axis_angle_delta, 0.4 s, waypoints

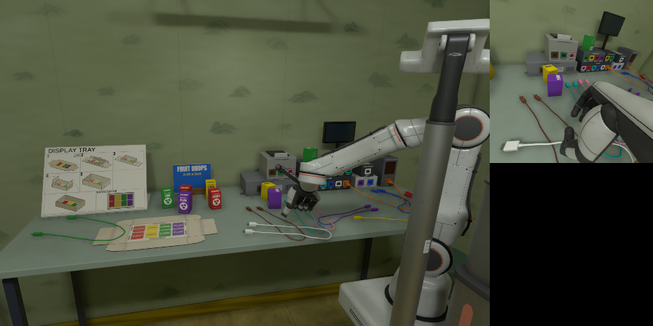R 470 269 875, 28 31 -91, 77 -64 2, 14, tips 24 42 154, 24 92 157, 9 62 105, -14 57 94, -30 56 84. Base. Camera -563 670 1391, 94 -21 -27, -21 -98 1

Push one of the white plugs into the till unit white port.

position: -4.8 11.6 -1.8; rotation: 0.00 -0.02 1.00 19.9; gripper: 1.4; thumb: 0.0 0.0 0.0; index: 0.0 0.0 0.0; middle: 0.0 0.0 0.0; ring: 0.0 0.0 0.0; little: 0.0 0.0 0.0
base: 0.0 0.0 0.0
